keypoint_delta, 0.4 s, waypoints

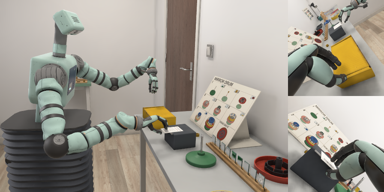R 85 434 1097, 67 72 19, 69 -70 20, 19, tips 13 23 105, 18 56 106, 3 55 105. L 49 355 1545, -15 98 -16, -46 8 89, 22, tips 13 -22 104, 17 -56 105, 3 -56 105. Base. Camera 515, 0 24 97, 100 0 0

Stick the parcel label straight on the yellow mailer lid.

R507500503504497500498503498t500502500i500498500m500499500 L500500500497500504501499496t500500500i500500500m500500500 B500500500
